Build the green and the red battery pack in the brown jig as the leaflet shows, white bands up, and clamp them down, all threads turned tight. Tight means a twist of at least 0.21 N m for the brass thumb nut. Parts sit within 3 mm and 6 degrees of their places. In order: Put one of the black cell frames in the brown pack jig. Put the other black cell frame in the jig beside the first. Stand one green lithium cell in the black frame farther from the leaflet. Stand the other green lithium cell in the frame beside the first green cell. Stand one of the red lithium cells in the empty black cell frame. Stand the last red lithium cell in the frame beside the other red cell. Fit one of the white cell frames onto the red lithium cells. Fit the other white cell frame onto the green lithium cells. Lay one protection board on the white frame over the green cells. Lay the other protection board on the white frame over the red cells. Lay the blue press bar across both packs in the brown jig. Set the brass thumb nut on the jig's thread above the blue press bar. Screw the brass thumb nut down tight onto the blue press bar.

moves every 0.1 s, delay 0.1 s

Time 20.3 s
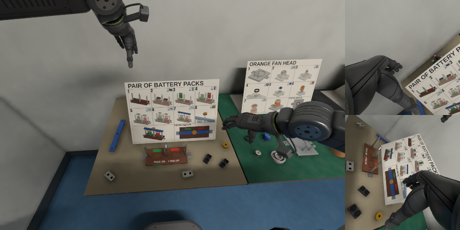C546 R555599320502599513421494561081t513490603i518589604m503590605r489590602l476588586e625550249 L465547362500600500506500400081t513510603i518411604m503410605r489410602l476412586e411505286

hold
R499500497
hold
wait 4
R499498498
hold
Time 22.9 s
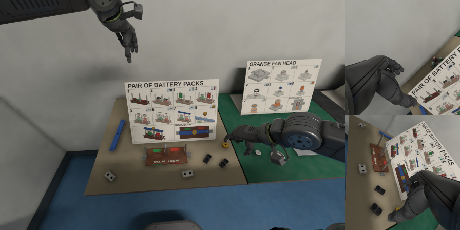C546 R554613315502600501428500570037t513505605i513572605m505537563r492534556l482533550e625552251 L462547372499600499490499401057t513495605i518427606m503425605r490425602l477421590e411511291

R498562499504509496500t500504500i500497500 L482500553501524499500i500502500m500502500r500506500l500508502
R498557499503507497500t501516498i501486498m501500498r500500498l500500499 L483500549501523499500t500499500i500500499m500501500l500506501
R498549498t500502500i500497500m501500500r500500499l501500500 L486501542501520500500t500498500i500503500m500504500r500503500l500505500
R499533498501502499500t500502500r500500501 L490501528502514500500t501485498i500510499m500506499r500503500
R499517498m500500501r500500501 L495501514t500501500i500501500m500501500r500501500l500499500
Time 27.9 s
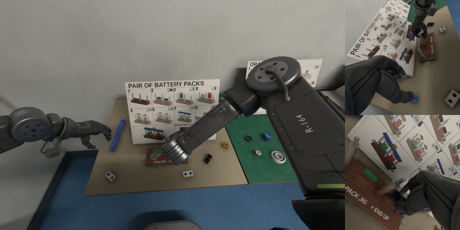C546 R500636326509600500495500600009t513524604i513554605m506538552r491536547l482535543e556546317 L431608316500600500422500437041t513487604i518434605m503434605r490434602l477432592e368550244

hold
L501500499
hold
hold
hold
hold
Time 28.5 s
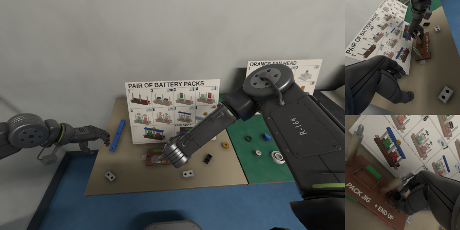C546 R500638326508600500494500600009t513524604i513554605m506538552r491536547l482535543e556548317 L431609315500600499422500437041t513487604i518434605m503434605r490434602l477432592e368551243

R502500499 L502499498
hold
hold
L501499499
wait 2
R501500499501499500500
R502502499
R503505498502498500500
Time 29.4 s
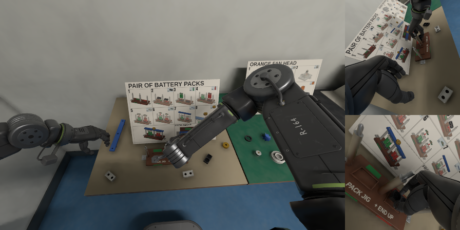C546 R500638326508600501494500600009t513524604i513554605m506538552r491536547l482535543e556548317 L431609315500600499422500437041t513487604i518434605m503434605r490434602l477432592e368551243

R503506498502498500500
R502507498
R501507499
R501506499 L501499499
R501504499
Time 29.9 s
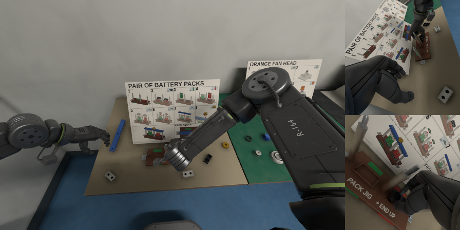C546 R501641325508600503492498600009t513524604i513554605m506538552r491536547l482535543e556550317 L431609315500600500422500437041t513487604i518434605m503434605r490434602l477432592e368551243

hold
Rt500512497
hold
hold
Rt500507498i501492498
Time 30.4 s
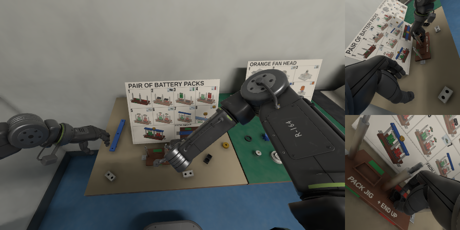C546 R501642325508600503492498600009t512524604i513554605m506538552r491536547l482535543e556551317 L431609315500600500422500437041t513487604i518434605m503434605r490434602l477432592e368551243

Rt500501500i500499500
Rt500499500i500501500
Rt500499500i500501500
Rt500498500i500502500
Rt500498500i500502500
Rt500497500i500504500
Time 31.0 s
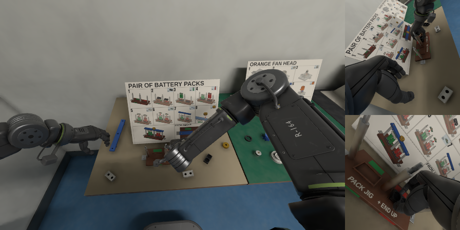C546 R501642325508600503492498600014t512521604i512557606m506538552r491536547l482535543e556551317 L431609315500600499422500437041t513487604i518434605m503434605r490434602l477432592e368551243

Ri500504500m500499504r500500502l500499503
Rm500498506r500499503
Rt500499500m500498506r500498506l501498505
R501494499m499500505l500500503
R501479499t500499500m499501504r500500503l500500503
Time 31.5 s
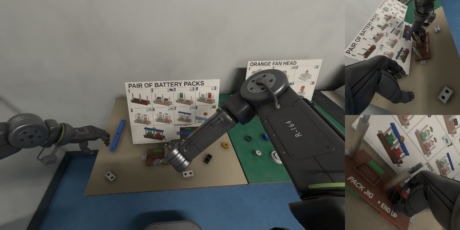C546 R501641325508600503492498600017t512519604i512561606m506536559r491534552l482533547e556551317 L431609315500600499422500437041t513487604i518434605m503434605r490434602l477432592e368551243

R503464497500498500500t500496500i500503500m500500502r500500502e511471498
R509453490500495500500m500500502r500500502e517460495
R518456482500490499500l501500501e525460492
R527473473500484499500r500500501e531473490
R534491471500480498500e537484490
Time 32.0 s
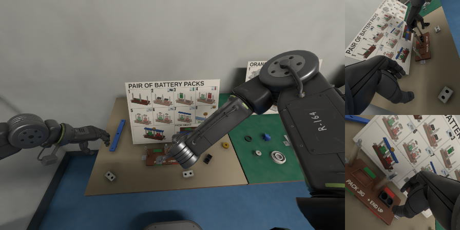C546 R505626321508600504482497598022t512515604i513564606m505536562r491534555l482533549e564537315 L431609315500600499422500437041t513487604i518434605m503434605r490434602l477432592e368551243

R538503476500478498500l500499501
R538508485499477498500e552502483
R537509494499477498500e562508477
R537509501500477498500e568513469 L501499499
R537509506500477499500e565512463
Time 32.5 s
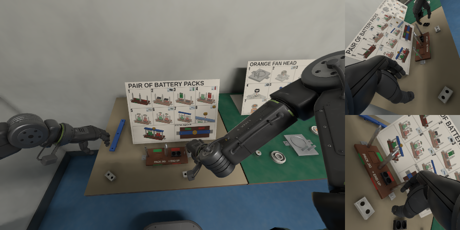C546 R521628315510599507451499587022t512515604i513564606m505536562r491534555l482532550e586538307 L431609315500600500422500437041t513487604i518434605m503434605r490434602l477432592e368551243

R537509508501476499500e561512458
R536509509501477499500e555512456
R533512509501479499500e545516459
R527519507500483499500e531518470
R518521505500488499500e517518483
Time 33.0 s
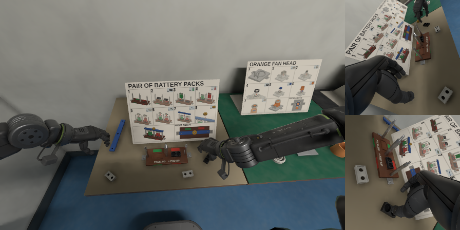C546 R535633319508599510425499567022t512515604i513564606m505536562r491534555l482532550e608544290 L431609315500600500422500437041t513487604i518434605m503434605r490434602l477432592e368551243

R510515502
hold
hold
R500500499
hold
hold
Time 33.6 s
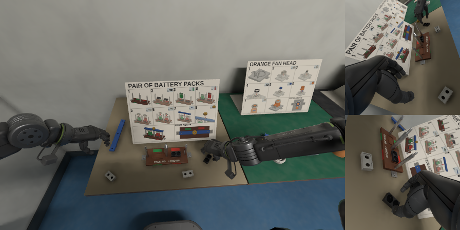C546 R537637320508599511422500562022t512515604i513564606m505536562r491534555l482532550e610547288 L431609315500600500422500437041t513487604i518434605m503434605r490434602l477432592e368551243

R499506499
R499513499e501517500
R499519498e502525498 Le500502500
R500520499e501526497
R500514499501501500500e500519498
R501508499e501510498
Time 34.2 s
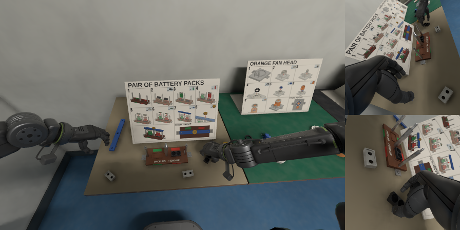C546 R537643320509599511422500563022t512515604i513564606m505536562r491534555l482532550e610555288 L431608315500600500422500437041t513487604i518434605m503434605r490434602l477432592e368550243

Re501505498
R500500499t500502500i500497500
Rt500507500i500492500
Rt500509500i500491500
Rt501505500i501494499m500500499l501500499
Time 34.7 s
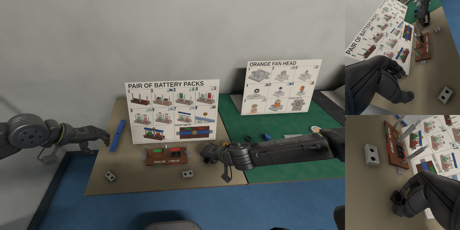C546 R537645320509599511422500563016t512519604i513559606m505536562r491534555l482532550e610557288 L431609315500600500422500437041t513487604i518434605m503434605r490434602l477432592e368551243

Rt500499500i500498500m500501500l501500500
Rt500499500i500499500
Rt500505499i500494499
Rt501511498i501489497m500500497r500500498l500500498
R500499499t501514497i502486496
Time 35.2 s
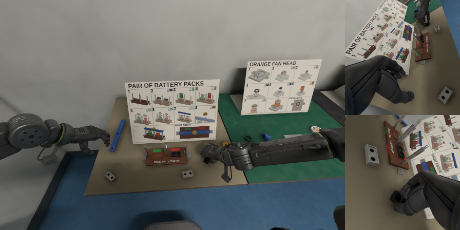C546 R537645320509599511422500563012t512522604i513554605m505537562r491534555l482532550e610557288 L431609315500600499422500437041t513487604i518434605m503434605r490434602l477432592e368551243

R497488498500501500500r500500497l501500498e502499497
R492474497500503500500t501514496i502487496m500500497l501500498e505497494
R479463495500509500500r500500498e499501501
R465459492500514500500m500500497r500500498l500500498e485502518
R454459489500519500500r500500498l500500498e470501536
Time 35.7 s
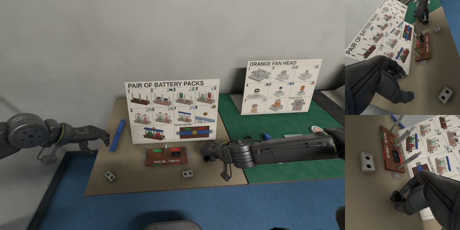C546 R532636319509599511426500568009t512523604i513553605m505537557r492534552l483533547e610557288 L431609315500600500422500437041t513487604i518434605m503434605r490434602l477432592e368551243

R449460489500521500500m500500498r500500498e455496548
R447460488500521500500e441493552
R447459488500521500500m500500498r500501498l500501498e429479553
R447459489500521500500e414450549
R448458492501521500500e401425536
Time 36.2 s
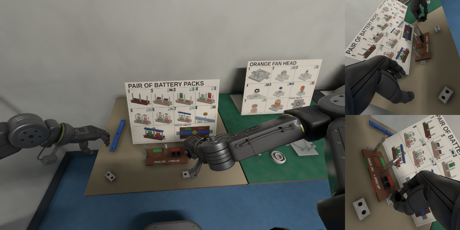C546 R511619314512599507450500587009t512523604i513553605m505537554r492534549l482533544e585550309 L431609315500600499422500437041t513487604i518434605m503434605r490434602l477432592e368551243

R449459500501521499500t501513496m500501498r500501499l500501499e405421519
R449460507501522499500e415427502
R450464516500521500500e425439489
R451469523500520501500e433448482
R459492524500517501500r500501499l500501500e443475487
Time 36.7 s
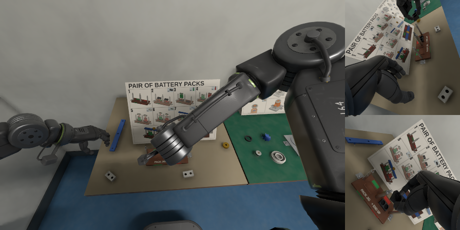C546 R491604316514599504477500597010t512523604i513553605m505538552r492535548l482534543e555525313 L431609315500600499422500437041t513487604i518434605m503434605r490434602l477432592e368551243

R468519521500513501500e455510500
R481545513e472542513
R492560507e486563519
R499566502e496571518
R502567499e499570513
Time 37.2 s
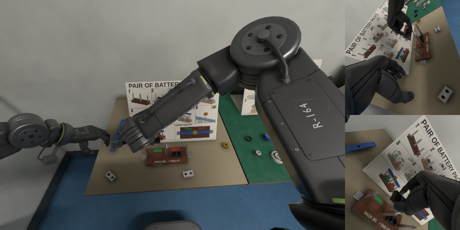C546 R478612324514599501494500600010t512523604i513553605m505538552r492536547l482535543e537528313 L431609315500600499422500437041t513487604i518434605m503434605r490434602l477432592e369551243

R503561498e498563507
R502552497e499553503 Le500500500
R502536498e501536501
hold
R503507499
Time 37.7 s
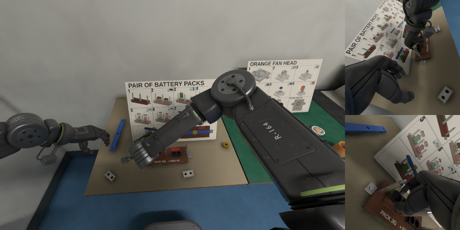C546 R478637324514599501494500600010t512523604i513553605m505538552r492536547l482535543e536553316 L431609315500600500422500437041t513487604i518434605m503434605r490434602l477432592e368551243

hold
hold
hold
R501501499
R502503499501501500500
R502505499
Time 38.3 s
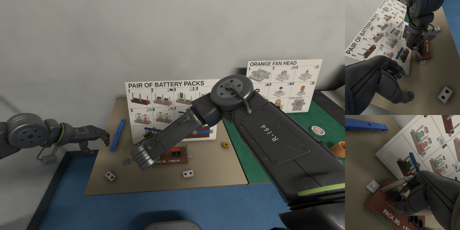C546 R478638324514599501494500600010t512523604i513553605m505538552r492536547l482535543e536554316 L431609315500600500422500437041t513487604i518434605m503434605r490434602l477432592e368551243

R502506499501501499500
R501506499
R501506499
R501505499
R502505499
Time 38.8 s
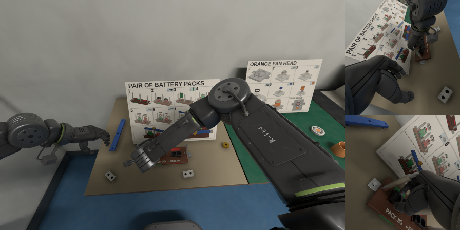C546 R479641324515599502495499600010t512523604i513553605m505538552r492536547l482535543e535556316 L431609315500600499422500437041t513487604i518434605m503434605r490434602l477432592e368551243

hold
hold
hold
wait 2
R501501499
hold
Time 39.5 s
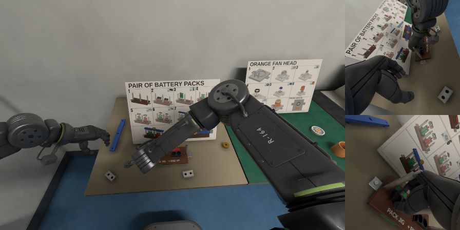C546 R479642324515599502495499600010t512523604i513553605m505538552r492536547l482535543e535557316 L431609315500600500422500437041t513487604i518434605m503434605r490434602l477432592e368551243

hold
Rt501509498i502491497
Rt500503499i500497499
Rt500499500i500501500
Rt500499500i500501500
Rt500498500i500502500
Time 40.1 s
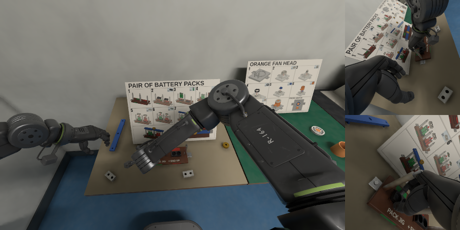C546 R479642324515599502495499600012t512522604i513554605m505538552r492536547l482535543e535557316 L431609315500600500422500437041t513487604i518434605m503434605r490434602l477432592e368551243

Rt500498500i500503500
Rt500495500i500507500m500500502r500500501l500500501
Ri500507500m500499505r500499504l500498502
Rt501498500r500499503l501498505
Ri500501500m500500505r500498505l500499503
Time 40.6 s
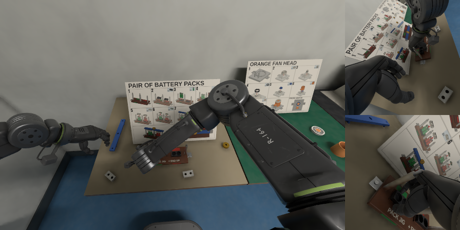C546 R479642324515599502495499600020t512517604i513561605m505538556r492535549l482534544e535557316 L431609315500600499422500437041t513487604i518434605m503434605r490434602l477432592e368551243

R501496499t500501500m500500505r500500503
R502481499i500499500r499500503l500500501e500482501
R503464500m500499503r500500502l501499503e503467501 Le499499501
R508448501500499501500r500499502e507446500
R514440503500498501500i500501500e510430495
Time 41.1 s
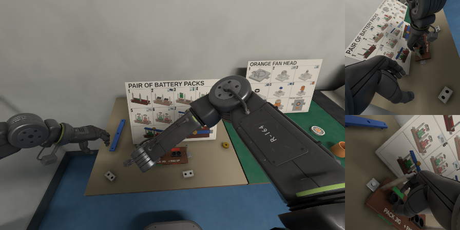C546 R479635324514599502495499600018t512518604i513561605m505537562r492534554l482533549e536548316 L431609315500600499422500437041t513487604i518434605m503434605r490434602l477432592e368551243

R524437505500496501500t500504500i500496500e518420489
R532439507500495501500t501500500i500501500r500500501e533428486
R542445509499494501500t500505499i500495499r500501500e551443485
R549452511499492502500t500499500i500501500r500500501e566457483
R555457512499491502500e578472481
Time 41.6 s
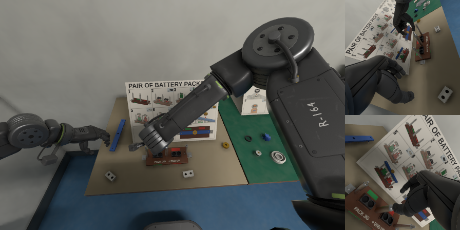C546 R491610327512599503488498599014t513521604i513559605m505536562r492534555l482533550e553520311 L431609315500600500422500437041t513487604i518434605m503434605r490434602l477432592e369551243

R558461513499491502500i500502501
R559463514499491502500
R559464514499490503500e585499462
R559464513499490503500e584513457
R559464513499490503500e581525453
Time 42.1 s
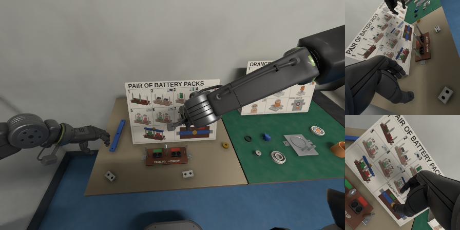C546 R515594333507600503474499597017t512519604i513561606m505536562r492534556l482533550e589517297 L431609315500600500422500437041t513487604i518434605m503434605r490434602l477432592e368551243

R559465514499491502500e571528451
R560465515499491502500
R559465514499490502500
R558465514499490502500
R558464514499490502500
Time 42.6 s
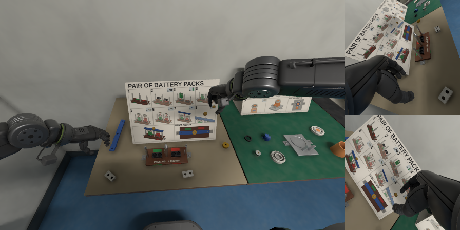C546 R539579340503600502461499592017t512519604i513561606m505536562r492534556l482533550e613528276 L431609315500600500422500437041t513487604i518434605m503434605r490434602l477432592e368551243

R556465514498491502500
R551469512498491501500
R541475509499493501500
R525484505
R512492502500498500500
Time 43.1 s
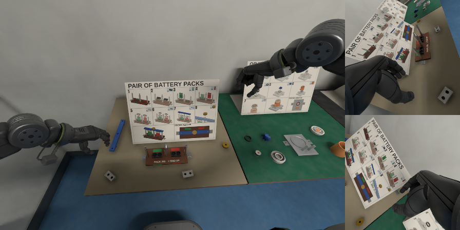C546 R561566345499600500450499586017t512519604i513561606m505536562r492534556l482533550e619534267 L431609315500600499422500437041t513487604i518434605m503434605r490434602l477432592e368551243

hold
hold
hold
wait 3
R499499499
hold
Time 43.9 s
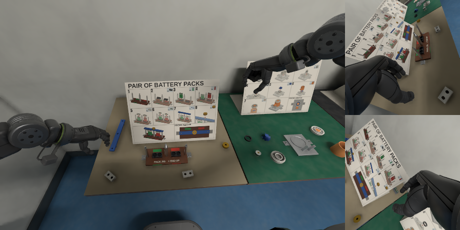C546 R562565346499600500449500586017t512519604i513561606m505536562r492534556l482533550e620534267 L431609315500600499422500437041t513487604i518434605m503434605r490434602l477432592e368551243

hold
hold
B500499501
B500496505
B500490514
B499483524
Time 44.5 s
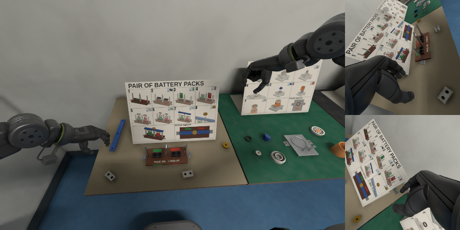C546 R562565346500600500449500586017t512519604i513561606m505536562r492534556l482533550e620534268 L431609315500600499422500437041t513487604i518434605m503434605r490434602l477432592e369551243

B499476534
B499470543
B500464551
B500459559
B500454566
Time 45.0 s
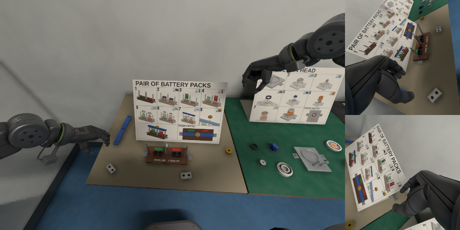C546 R562565346500600500449500586017t512519604i513561606m505536562r492534556l482533550e621534270 L431609315500600500422500437041t513487604i518434605m503434605r490434602l477432592e370551241

B500450571
B501446576
B501444580
B501442583
B501441584
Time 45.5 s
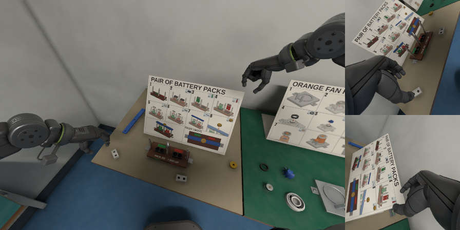C546 R562565346499600500449500586017t512519604i513561606m505536562r492534556l482533550e621534271 L431609315500600500422500437041t513487604i518434605m503434605r490434602l477432592e370551240

B501441584
B501442583
B501443581
B501445578
B501449573
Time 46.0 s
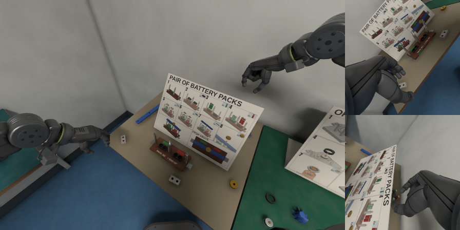C546 R562565346499600500449500586017t512519604i513561606m505536562r492534556l482533550e621534271 L431609315500600500422500437041t513487604i518434605m503434605r490434602l477432592e370551240

B500453568
B500457561
B500462554
B500468545
B499474537
